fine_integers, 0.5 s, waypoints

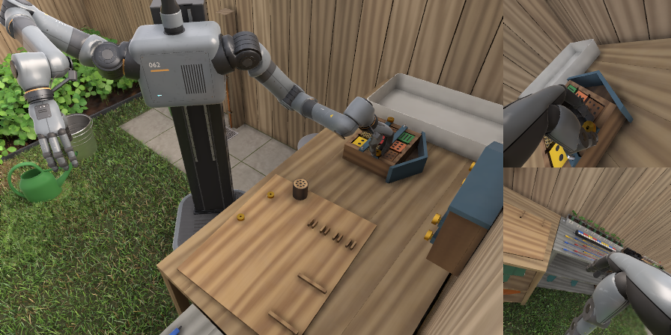R 451 -260 353, 0 1 -100, 94 34 0, 96, tips 17 -13 122, 29 106 123, 6 107 125, -18 107 121. L 250 667 101, 1 0 -100, 40 -92 1, 19, tips 17 -29 124, 25 -63 125, 6 -65 125, -13 -40 66. Base. Camera 1196 232 946, -73 -1 -68, 3 100 -5
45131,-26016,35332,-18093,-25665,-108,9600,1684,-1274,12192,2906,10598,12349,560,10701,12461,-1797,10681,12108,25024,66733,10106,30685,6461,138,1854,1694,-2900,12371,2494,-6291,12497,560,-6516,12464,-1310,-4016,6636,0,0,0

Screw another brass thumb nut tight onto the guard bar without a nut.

45083,-26035,35350,-18093,-25666,-114,9600,1682,-1267,12195,2905,10594,12351,560,10697,12462,-1797,10676,12109,25060,66381,9846,29821,-9453,127,13,1917,-5316,11423,2391,-5044,12039,560,-5157,11887,-1315,-4022,6166,0,0,0
